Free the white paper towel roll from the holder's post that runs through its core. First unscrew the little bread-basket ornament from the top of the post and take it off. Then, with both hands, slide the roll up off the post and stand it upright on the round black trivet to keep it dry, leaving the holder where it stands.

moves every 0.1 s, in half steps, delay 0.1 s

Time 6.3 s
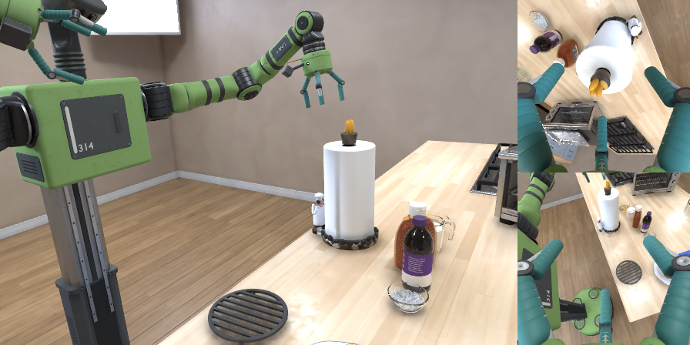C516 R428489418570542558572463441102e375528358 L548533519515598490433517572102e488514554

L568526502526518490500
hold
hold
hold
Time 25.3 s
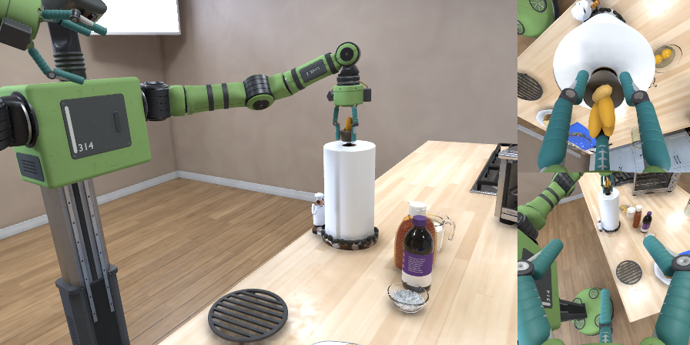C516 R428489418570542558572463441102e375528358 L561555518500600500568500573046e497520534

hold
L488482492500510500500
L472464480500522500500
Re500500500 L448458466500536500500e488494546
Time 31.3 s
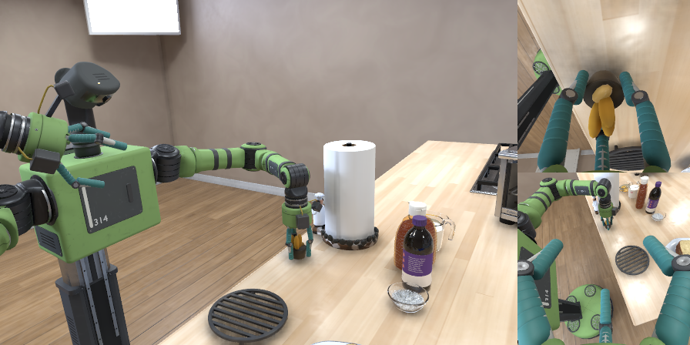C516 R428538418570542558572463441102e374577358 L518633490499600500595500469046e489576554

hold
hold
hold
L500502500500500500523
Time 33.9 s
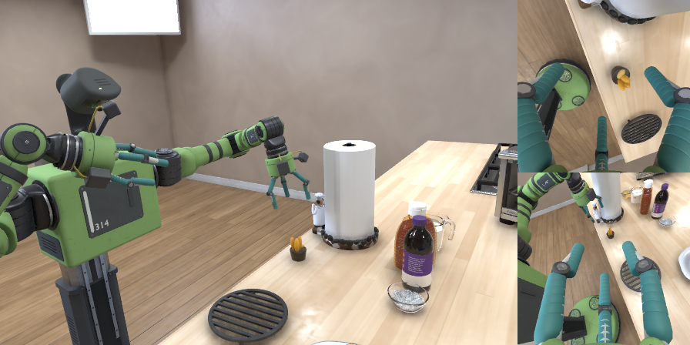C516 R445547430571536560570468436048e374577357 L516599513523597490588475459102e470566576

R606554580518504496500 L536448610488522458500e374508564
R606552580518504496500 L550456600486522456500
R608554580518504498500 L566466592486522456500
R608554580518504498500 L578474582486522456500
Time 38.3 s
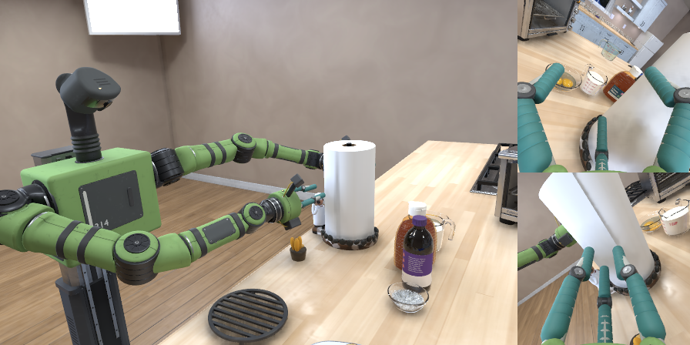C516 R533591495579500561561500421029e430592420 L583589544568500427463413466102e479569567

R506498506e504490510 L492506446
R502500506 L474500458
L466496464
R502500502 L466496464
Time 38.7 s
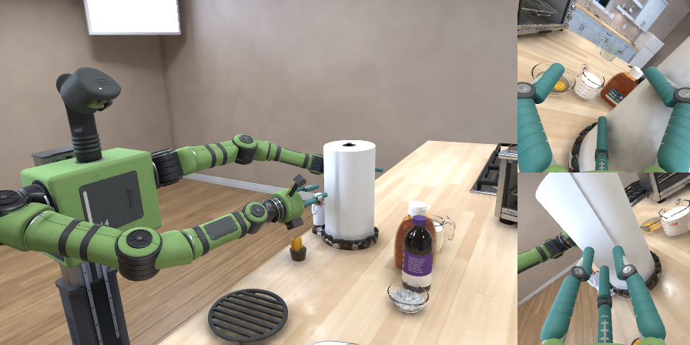C516 R534591496579500561561500421029e431590421 L583591534569500427464413466102e477571570

L466498462
L464500458
L462498460
L460498462
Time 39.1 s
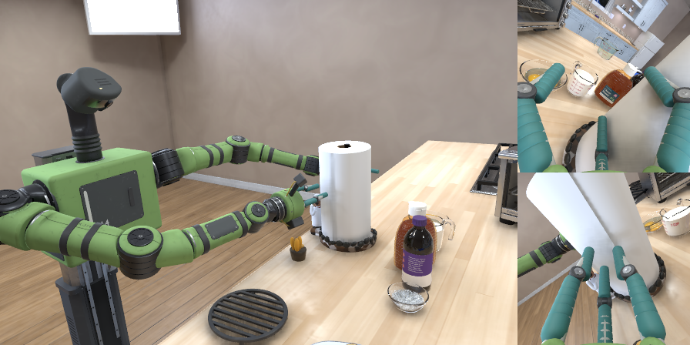C516 R535591496579500561561500421029e431590422 L579591529569500427464414465101e472572574

L462500464
L466500466
L468500468
L470498466e486500512
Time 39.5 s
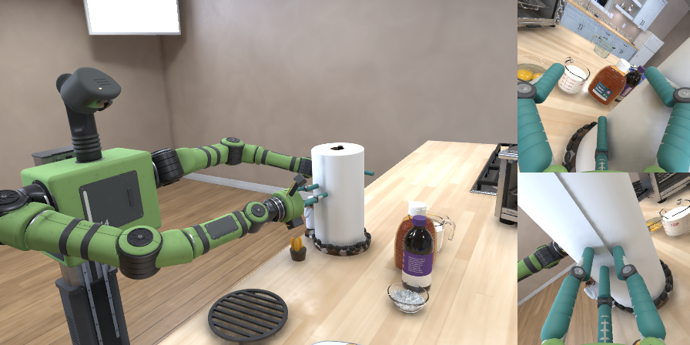C516 R534591496579500561561500421029e431590421 L574591524569500428464414464101e467574578

L472498468
hold
hold
hold
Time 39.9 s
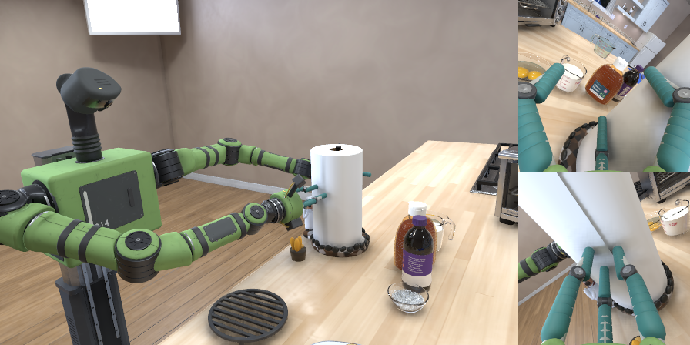C516 R534591495579500561561500421029e431591420 L571591521570500429464414464101e465574579

hold
hold
L494500492
R502492504 L494496492
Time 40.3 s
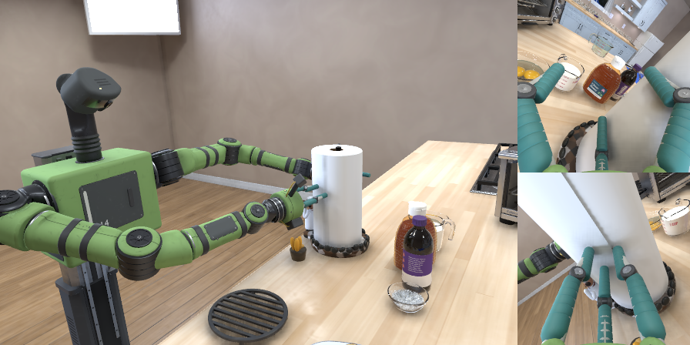C516 R534591495579500561561500421029e431590421 L571591521569500428464413465102e465574579

R502482504e502484506 L494484492e500484500
R502468502e500470506 L494470494e500470500
R500452504e500454506 L496454494e502452500
R500440504e500444506 L494442494e500444500
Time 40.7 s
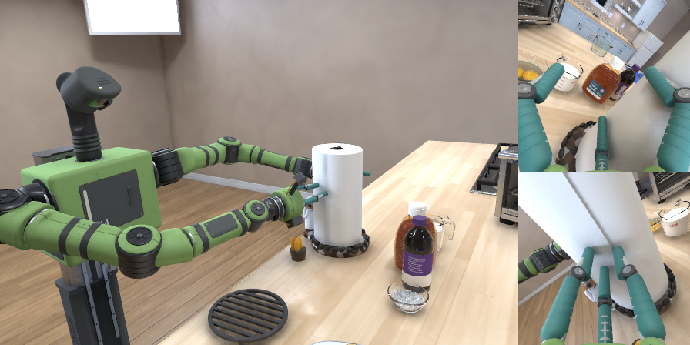C516 R535588495579500561561500421029e431586421 L570588520569500428464413465102e465571579

R498428504e502436504 L496430494e500440500
R500428504e502434502 L496428494e498440502
R500434502e502438502 L496436494e500442500
R500440502e502442504 L496442494e500444500
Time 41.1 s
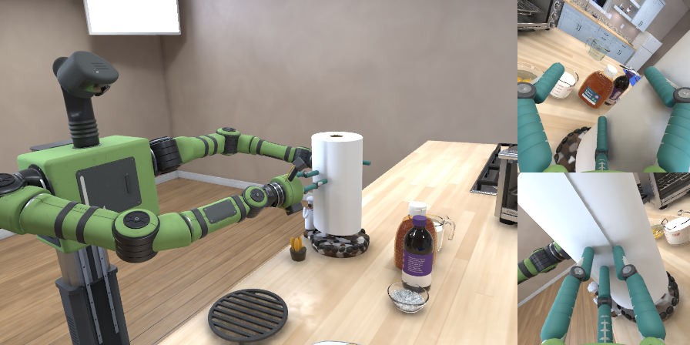C516 R534578496579500561561500421029e431576421 L570577520569500427464413465102e465561579

R500442502e500444504 L496444494e500444500
R500440502e500444504 L496440494e500442500
R500442502e500444504 L496442494e500444500
R500442502e500444504 L496442494e500444500
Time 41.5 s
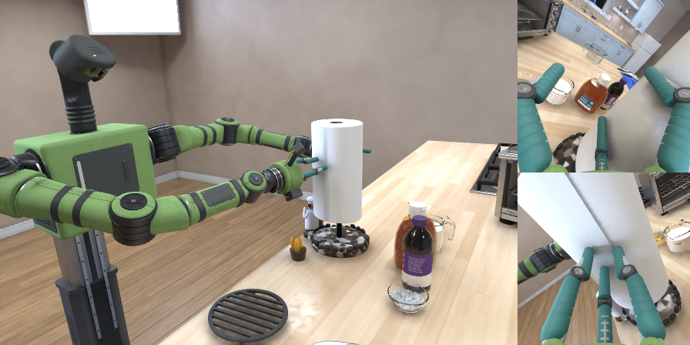C516 R535569495579500561561500421029e431567421 L570569520569500427464413465102e465552579

R500442504e500444504 L496442494e500444500
R500444504e500446504 L496444494e500446500
R500446504e500448504 L496448494e500448500
R500450504e500452504 L496450494e500450500
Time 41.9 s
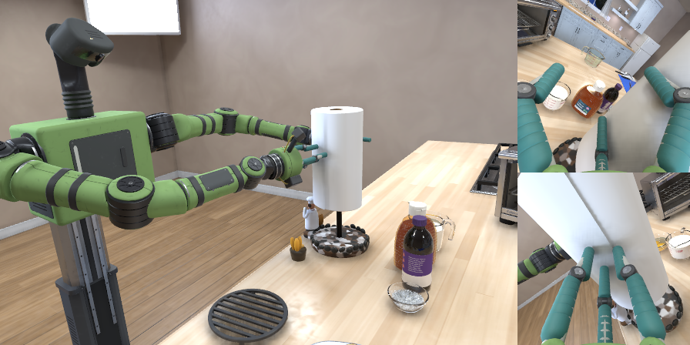C516 R535560495579500561561500421029e432558421 L570560520569500427464413465102e465543579

R500452504e500454504 L496452494e500452500
R500452502e500454504 L496452494e500454500
R500450502e500452504 L496450494e500452500
R500448502e500450504 L496448494e500450500
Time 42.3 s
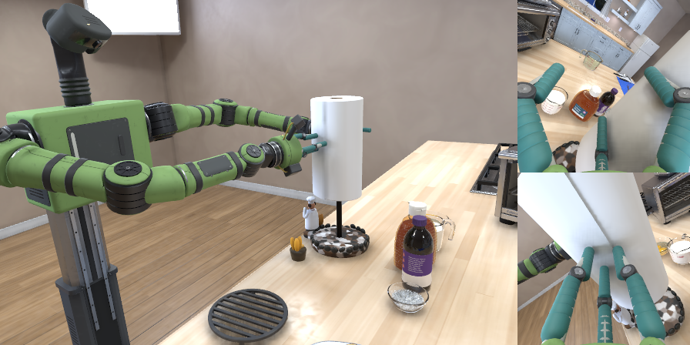C516 R535553496579500561561500421029e432553421 L570553520569500427464413465102e465538579

R500448502e500448504 L496448496e500450500
R500450502e500450506 L496450496e500448500
R498456504e498452506 L496456496e502448498
R498466504e500464508 L496468494e502458500
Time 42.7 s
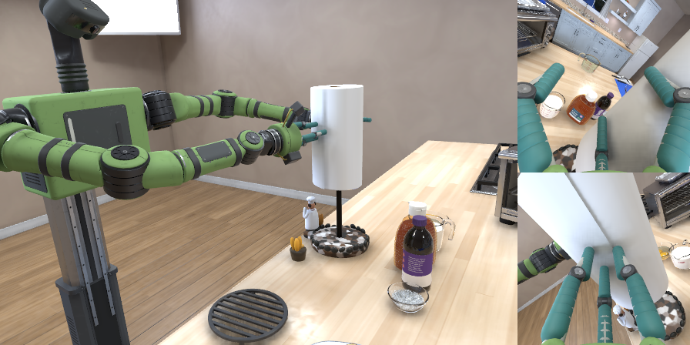C516 R535544495579500561561500421029e431543421 L570544520569500427464414465102e465528579

Re498480506 L496482494
R500492502
hold
hold
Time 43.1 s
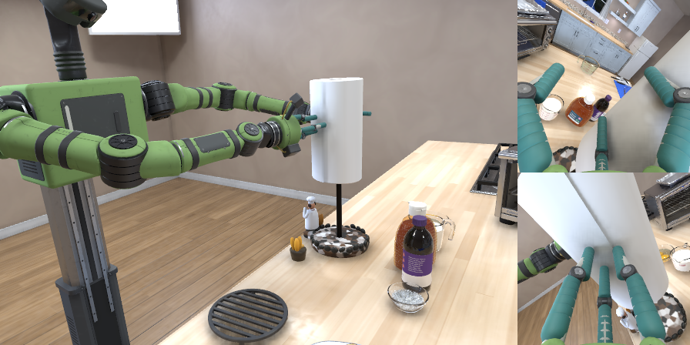C516 R534542496579500561561500421029e431541421 L570542520569500427464414465102e465524579

hold
R500492502 L496492494
R500464502 L494464492
R500430502 L492430492
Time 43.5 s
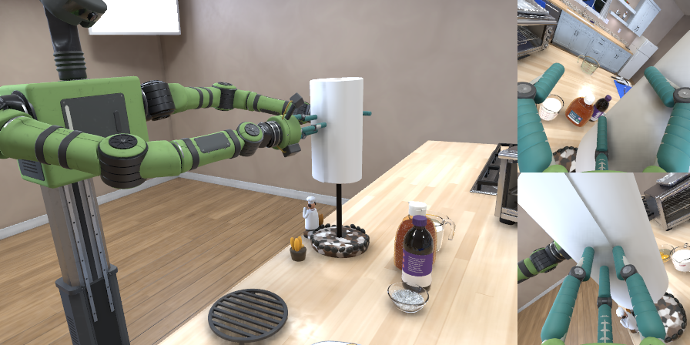C516 R534541496579500561561500421029e431541421 L570541520569500427464414465102e465524579

R500392502e514432488 L492392492
R498370502 L490370490
R490362488 L486362476
R482372468 L478372454
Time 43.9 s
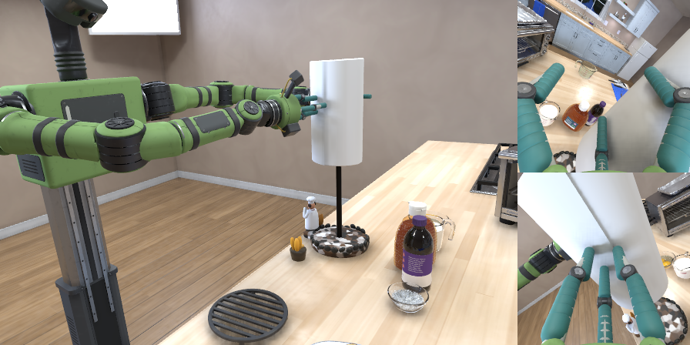C516 R534523495579500561561500421028e433528418 L570523520569501427464414465102e463521581

R466412430 L462412418
R452456398 L448454386
R440496378 L433494368
R434520374 L425518364
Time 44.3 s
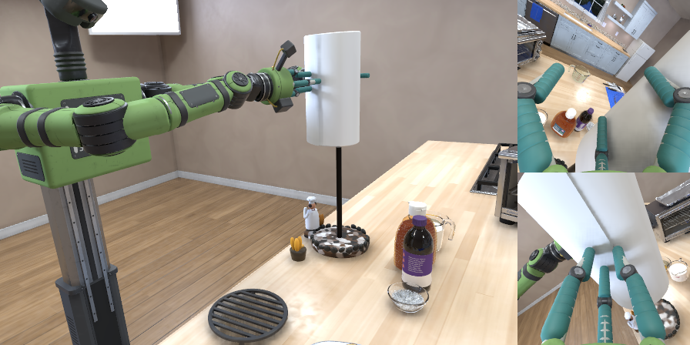C516 R528513482579500561561500421028e429523403 L564513506569500428464414465102e463518581

R426536382e430536378 L418534370
R420546390 L410544378
R416552398 L404550384
R414556400 L402556386
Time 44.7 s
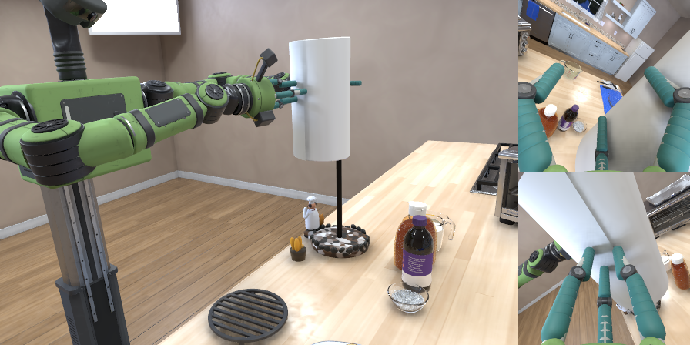C516 R517518465579500561561500421028e421528388 L554518490570500428464414465102e464516580

R412560402 L400560386
R412562402 L400562386
R412564406 L400564388
R414564406 L400564390
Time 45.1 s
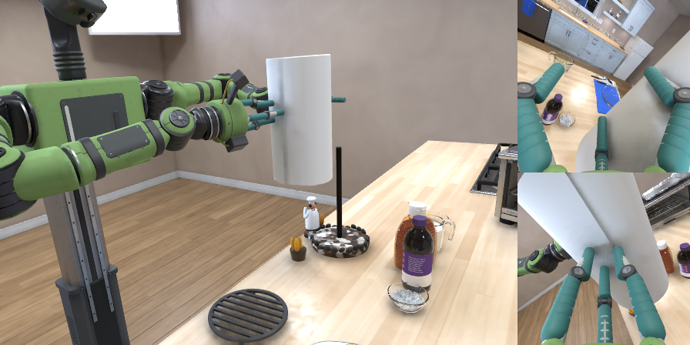C516 R501528446579500561561500421028e400535370 L538528471570500428463414465102e470518576

R414566410 L400568392
R414570412 L400572394
R416580416 L402580400
R420588422 L406590406
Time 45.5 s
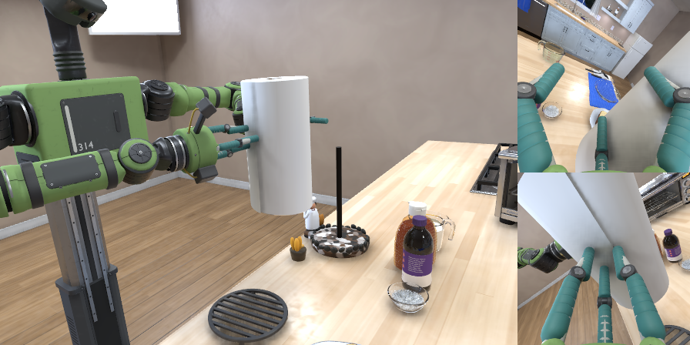C516 R489538432579499561561500421028e386536362 L525537458570500428463414465102e478525569

R428602432 L412602416
R434612442 L418614426
R442624456 L428626440
R450632468 L436634452e500594434
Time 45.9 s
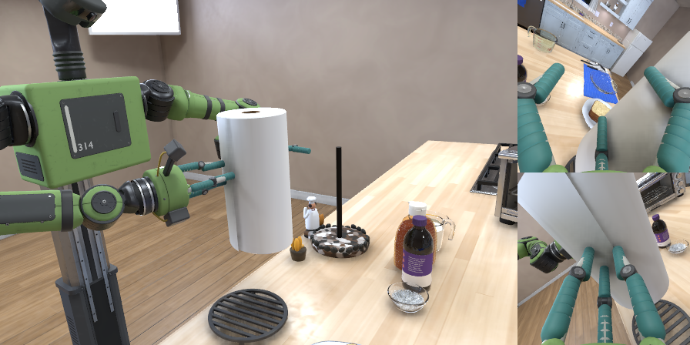C516 R475556419579499561561500421028e368537358 L512555445569500428463414465102e485542553

R460636482 L446640466e490584448
R468636492 L456638478e484576458
R478622500 L464624486e480564468
R486602506 L472604492e482552476
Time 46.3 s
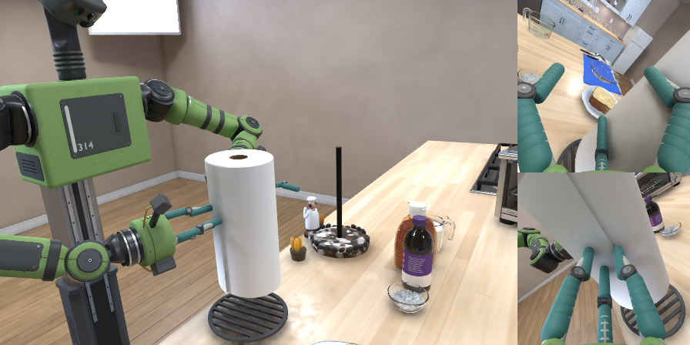C516 R469577416579499561561500421029e366545360 L506576441569499428463414465102e483555546

R492566508 L480568496
L486538496
hold
hold
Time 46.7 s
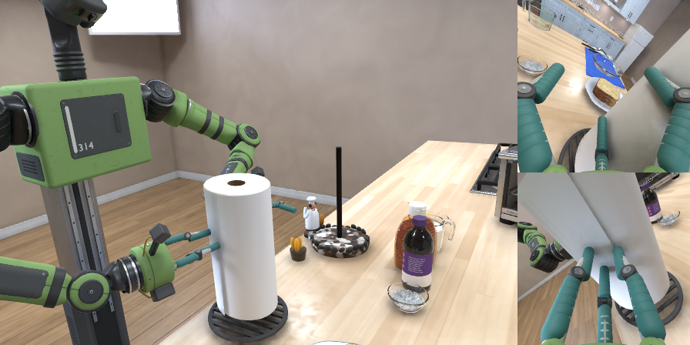C516 R468585416579499561561500421029e366549362 L504584441569499428463414465102e482558545

hold
hold
R506514506 L494516496
R506526508 L496528498
R506536508 L496538498
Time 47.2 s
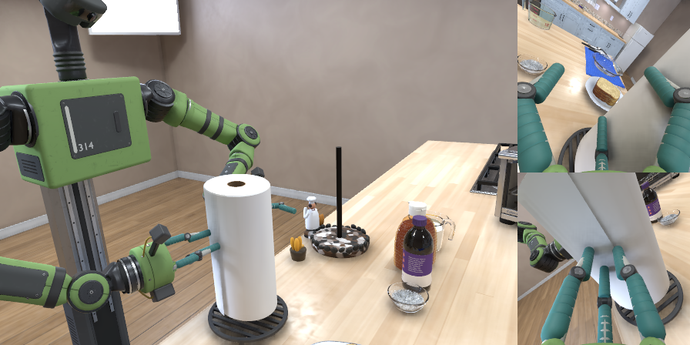C516 R468585416579500561561500421029e366549362 L504585441569500428463414465102e482558545

R504536508 L496540496
R504532506 L494534496
R502526506 L494528496
L492518496
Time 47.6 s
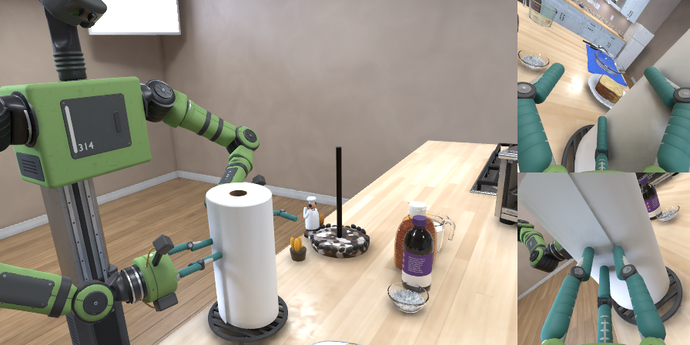C516 R469591417579500561561500421029e368552363 L505590441569500427463414465102e481561544

hold
R504506504
hold
hold
